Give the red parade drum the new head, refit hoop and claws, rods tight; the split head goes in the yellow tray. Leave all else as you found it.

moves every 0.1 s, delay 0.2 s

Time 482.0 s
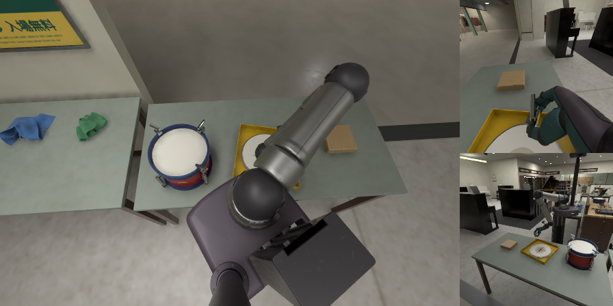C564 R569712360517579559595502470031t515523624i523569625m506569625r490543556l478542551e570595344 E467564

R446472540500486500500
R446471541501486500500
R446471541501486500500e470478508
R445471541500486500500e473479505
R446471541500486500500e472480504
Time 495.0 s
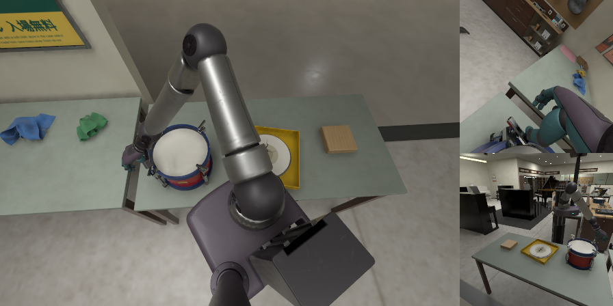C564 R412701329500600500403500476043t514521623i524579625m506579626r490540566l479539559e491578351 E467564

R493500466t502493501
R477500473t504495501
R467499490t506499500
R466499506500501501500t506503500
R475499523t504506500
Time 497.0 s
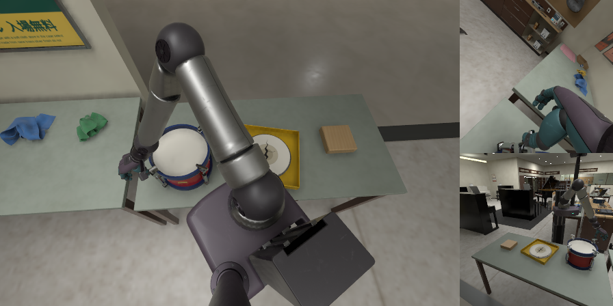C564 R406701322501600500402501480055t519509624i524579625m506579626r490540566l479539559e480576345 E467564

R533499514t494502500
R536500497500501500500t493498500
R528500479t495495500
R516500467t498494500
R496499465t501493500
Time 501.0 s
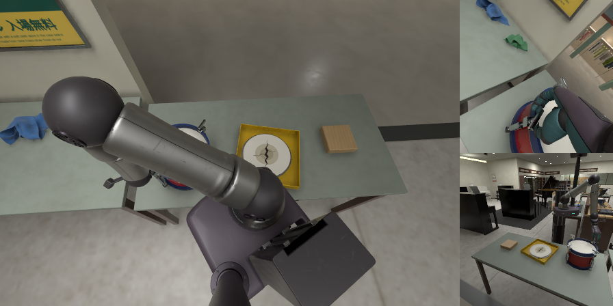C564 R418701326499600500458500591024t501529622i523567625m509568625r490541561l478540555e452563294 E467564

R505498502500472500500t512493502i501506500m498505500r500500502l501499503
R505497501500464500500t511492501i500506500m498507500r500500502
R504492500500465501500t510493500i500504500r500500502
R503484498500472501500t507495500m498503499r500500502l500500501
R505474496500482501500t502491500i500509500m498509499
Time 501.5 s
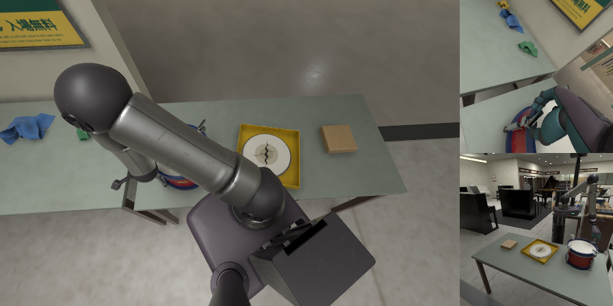C564 R418700326501600500433500575037t512522624i524573625m508573626r490541564l479539559e456562305 E467564

R513465492t499481500i500520500m499520500r500499501
R522460487500496500500t499474499i500526500m500529500
R533457482t499477498i500519499
R541456478i500509499
R545456475i500505499m500503500
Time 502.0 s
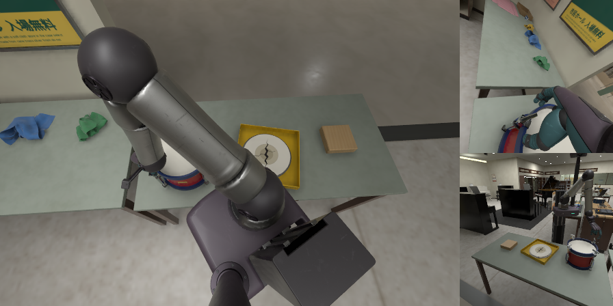C564 R422689323500600501419500559087t515497624i524598626m506600626r490540566l479539559e469550304 E467564

R547456474t500498500i500504499
R547457474
R541463478
R528476485499500500500
hold
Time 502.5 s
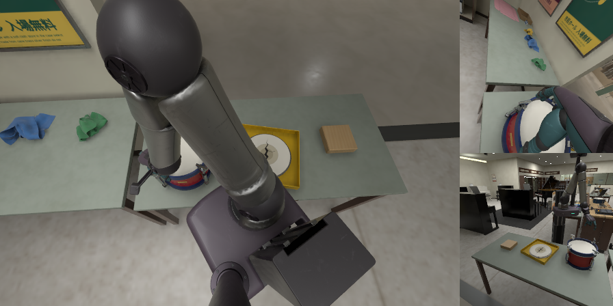C564 R439671314500600501419499559096t515487623i524606624m506606625r490540566l479539559e491534291 E467564

hold
hold
hold
hold
hold
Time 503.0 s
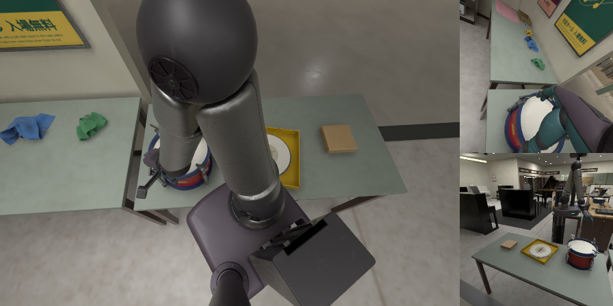C564 R444667311500600500419500559096t515487623i524606624m506606625r490540566l479539559e496532288 E467564

hold
R502499501
hold
hold
hold
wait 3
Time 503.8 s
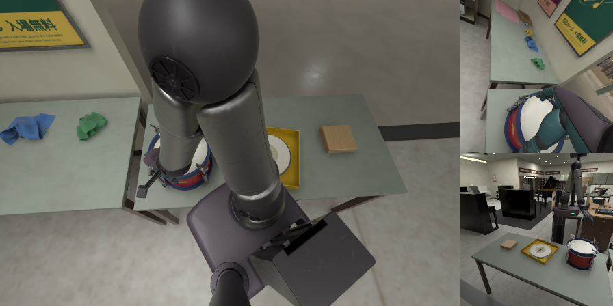C564 R444667311500600500419500559096t515487623i524606624m506606625r490540566l479539559e497532288 E467564

hold
hold
hold
hold
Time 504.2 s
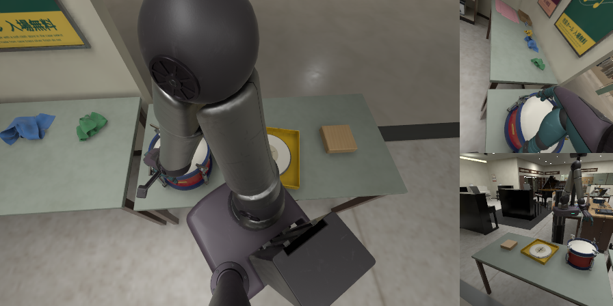C564 R444667311500600500419500559096t515487623i524606624m506606625r490540566l479539559e497532288 E467564

hold
hold
hold
hold
hold
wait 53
done
